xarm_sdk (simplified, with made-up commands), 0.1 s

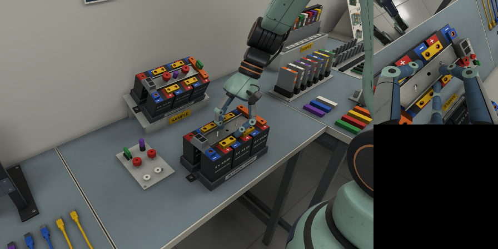R 344 -14 128, 2 47 -88, 92 34 21, 42, tips 0 -38 147, 14 8 141, -27 20 147. Base. Camera -11 444 584, 59 -52 -62, -67 -74 -1
arm.set_servo_cartesian([344.1, -14.3, 127.7, 166.9, -25.1, 115.8])
arm.set_gripper_position(253)
arm.move_thumb(0.0, -37.7, 146.9)
arm.move_index(13.9, 7.8, 140.7)
arm.move_middle(-27.5, 19.8, 146.7)
base.move(0.0, 0.0, 0.0)

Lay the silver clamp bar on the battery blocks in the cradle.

arm.set_servo_cartesian([344.2, -14.8, 127.5, 166.9, -25.1, 115.8])
arm.set_gripper_position(335)
arm.move_thumb(0.0, -35.7, 146.9)
arm.move_index(28.9, 16.8, 145.7)
arm.move_middle(-33.8, 19.4, 146.8)
